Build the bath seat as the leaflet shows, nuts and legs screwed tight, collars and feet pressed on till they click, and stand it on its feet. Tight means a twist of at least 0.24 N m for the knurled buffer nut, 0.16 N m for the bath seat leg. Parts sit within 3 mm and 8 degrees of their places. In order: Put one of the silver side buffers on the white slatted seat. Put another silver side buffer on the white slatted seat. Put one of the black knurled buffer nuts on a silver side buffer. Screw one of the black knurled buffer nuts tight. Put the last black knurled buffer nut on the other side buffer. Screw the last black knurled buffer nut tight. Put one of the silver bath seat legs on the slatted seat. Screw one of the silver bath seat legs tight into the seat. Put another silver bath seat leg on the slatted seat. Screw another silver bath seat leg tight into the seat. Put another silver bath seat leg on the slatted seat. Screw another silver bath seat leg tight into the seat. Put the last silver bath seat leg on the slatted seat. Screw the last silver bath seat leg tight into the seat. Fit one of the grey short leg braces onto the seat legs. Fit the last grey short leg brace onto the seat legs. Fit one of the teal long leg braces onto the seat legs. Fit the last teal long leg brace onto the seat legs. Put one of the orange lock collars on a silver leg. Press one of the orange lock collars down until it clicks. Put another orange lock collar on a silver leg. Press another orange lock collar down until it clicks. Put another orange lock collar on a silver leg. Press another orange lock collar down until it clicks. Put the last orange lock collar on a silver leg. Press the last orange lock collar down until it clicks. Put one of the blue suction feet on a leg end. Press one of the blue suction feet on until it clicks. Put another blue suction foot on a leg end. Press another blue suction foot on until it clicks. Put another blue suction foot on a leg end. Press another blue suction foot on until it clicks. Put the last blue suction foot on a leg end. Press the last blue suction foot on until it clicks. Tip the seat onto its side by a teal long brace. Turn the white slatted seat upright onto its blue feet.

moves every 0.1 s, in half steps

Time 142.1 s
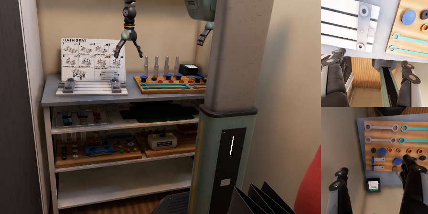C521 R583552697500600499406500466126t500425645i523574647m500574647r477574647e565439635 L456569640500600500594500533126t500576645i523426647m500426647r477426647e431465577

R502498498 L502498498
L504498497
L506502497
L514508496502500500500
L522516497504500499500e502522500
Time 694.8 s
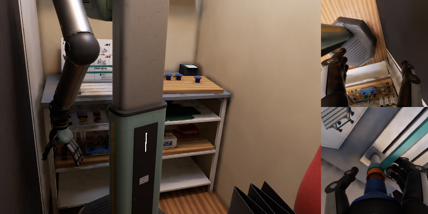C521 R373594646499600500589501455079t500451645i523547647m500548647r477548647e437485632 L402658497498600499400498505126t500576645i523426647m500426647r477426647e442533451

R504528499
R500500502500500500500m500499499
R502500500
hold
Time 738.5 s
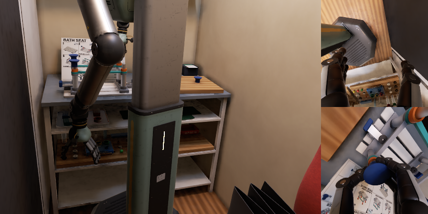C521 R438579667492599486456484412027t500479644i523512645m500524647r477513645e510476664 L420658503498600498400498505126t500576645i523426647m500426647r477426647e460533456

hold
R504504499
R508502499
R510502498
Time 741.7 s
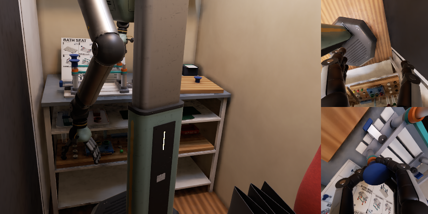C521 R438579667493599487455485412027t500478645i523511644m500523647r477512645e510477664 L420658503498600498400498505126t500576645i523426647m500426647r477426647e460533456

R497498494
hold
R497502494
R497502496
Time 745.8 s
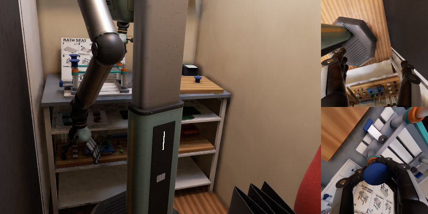C521 R438579668492599486456484412027t500479644i523512644m500524647r477513645e510477664 L420658503498600498400498505126t500576645i523426647m500426647r477426647e460533456

R502506498
hold
R504504497
R508502497
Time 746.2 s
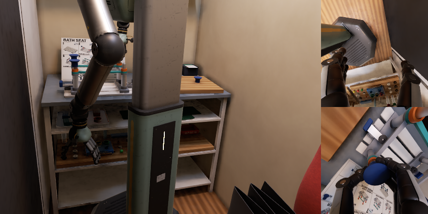C521 R438579668492599487456485412027t500479644i523512644m500524647r477513645e510477664 L420658503498600499400498505126t500576645i523426647m500426647r477426647e460533456

R508502499
R510500497m500483495r500498500
R507500495
R503502495
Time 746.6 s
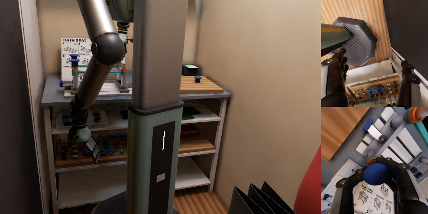C521 R439579668492599487456485412027t500479644i523512644m500524647r477514645e511477664 L420658503498600498400498505126t500576645i523426647m500426647r477426647e460533456

hold
R503504495
R501504496
R503506495
R505504495
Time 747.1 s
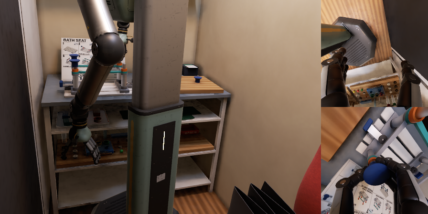C521 R439579667492599487456485412027t500479644i523512644m500524647r477514646e510477664 L420658503498600498400498505126t500576645i523426647m500426647r477426647e460533456

R507502493
R505502493
R503502495
hold
Ri500498499m500484495r500496499
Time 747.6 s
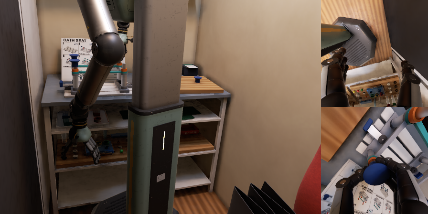C521 R439579667492599487456485412027t500479645i523512644m500524647r477514646e511477664 L420658503498600498400498505126t500576645i523426647m500426647r477426647e460533456

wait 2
R502500498500500500500t500505499i500499500m500492498r500498500
R503502495t500501500i500500501m500500501r500501500
Rt500499500i500501500m500501500
Ri500501500r500501500
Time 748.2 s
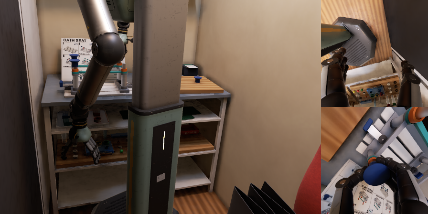C521 R439579667492599487455485412030t500478645i523513645m500525648r477515646e511477664 L420658503498600498400498505126t500576645i523426647m500426647r477426647e460533456

Rt500499500r500501500
Rt500499500i500502500m500501500r500501500
Rt500495500i500506500m500505500r500506500
Rt500490500i500513501m500508500r500515500
Rt500487500i500517502m500510500r500520500
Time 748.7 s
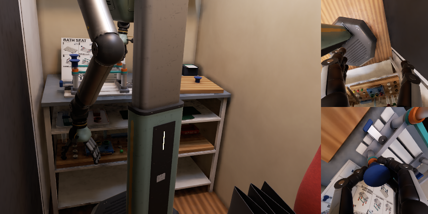C521 R439579667492599487455485412037t500474645i523518645m500529647r477520646e511477664 L420658503498600498400498505126t500576645i523426647m500426647r477426647e460533456

Rt500487500i500517502m500510500
Rt500488500i500516501m500510499r500513500
Rt500488500i500514500m500511499r500510500
Rt500488500i500514500m500512500r500511501
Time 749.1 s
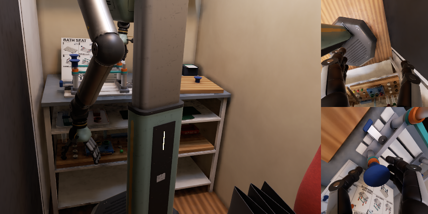C521 R439579667492599487456485412062t500460645i523537647m500540647r477538646e511477664 L420658503498600498400498505126t500576645i523426647m500426647r477426647e460533456

Rt500490500i500511500m500509500r500509501
Rt500494500m500505500
Rm500501500r500503500
Rm500499500
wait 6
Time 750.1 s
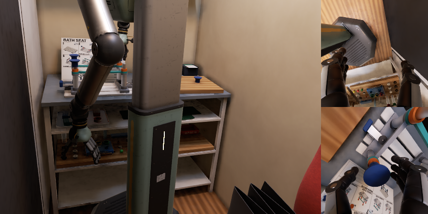C521 R439579667492599487456485412079t500451645i523547647m500548647r477547647e511477664 L420658503498600498400498505126t500576645i523426647m500426647r477426647e460533456

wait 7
R499500496
R499504496504500497500
R499508496507500495500
R499510496507500495500
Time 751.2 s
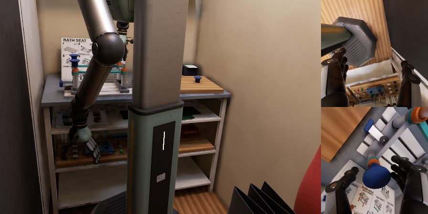C521 R439581667494599490455488411079t500451645i523547647m500548647r477547647e509478664 L420658503498600498400498505126t500576645i523426647m500426647r477426647e460533456

R499508494506500497500
R499508496508500497500
R501510496507500495500
R501510496507500495500
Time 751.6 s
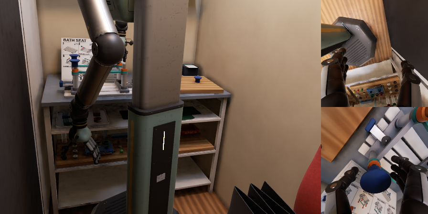C521 R439583666498600495455494411079t500451645i523547647m500548647r477547647e507479664 L420658503498600498400498505126t500576645i523426647m500426647r477426647e460533456

R499510494508500497500
R499510496508500497500
R499508496506500497500
R500508498504500497500
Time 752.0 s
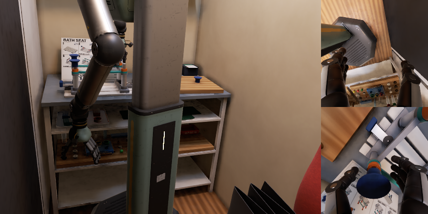C521 R439586666500600499455499411079t500451645i523547647m500548647r477547647e504480663 L420658503498600498400498505126t500576645i523426647m500426647r477426647e460533456

R502510498
R502510498
R500510498
R500510498
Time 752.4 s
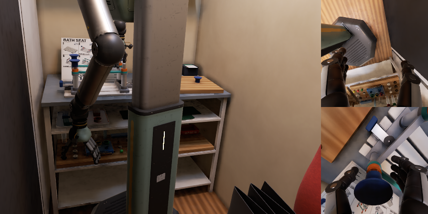C521 R439588666500600500455500411079t500451645i523547647m500548647r477547647e503481663 L420658503498600498400498505126t500576645i523426647m500426647r477426647e460533456

R502510498
R502508498
R502508498
R500510498
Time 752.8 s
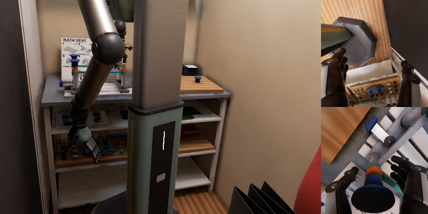C521 R439591666500600500455500411079t500451645i523547647m500548647r477547647e503482663 L420658503498600498400498505126t500576645i523426647m500426647r477426647e460533456

R500510498
R502510498
R502510498
R502510498
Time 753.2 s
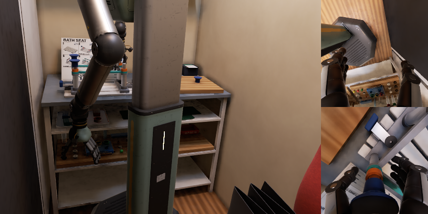C521 R439593666500600500455500411079t500451645i523547647m500548647r477547647e502484662 L420658503498600498400498505126t500576645i523426647m500426647r477426647e460533456

R499512496
R499514496t500499500
R501516496
R501520494
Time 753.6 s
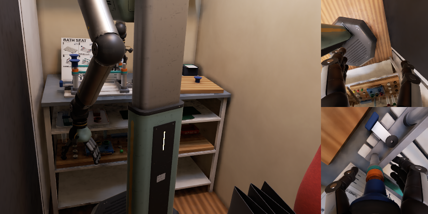C521 R439594667499600500455500411080t500451645i523548647m500548647r477547647e502485662 L420658503498600499400498505126t500576645i523426647m500426647r477426647e460533456

R501522494
R501526494
R500500500500500500500
hold
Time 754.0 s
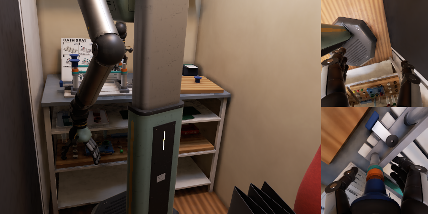C521 R439593667499600501455500411080t500450645i523548647m500548647r477547647e503485662 L420658502498600499400498505126t500576645i523426647m500426647r477426647e460533456

hold
hold
R500502498t500501500m500499499
hold
R500498498t500499500i500502500m500501500r500502500
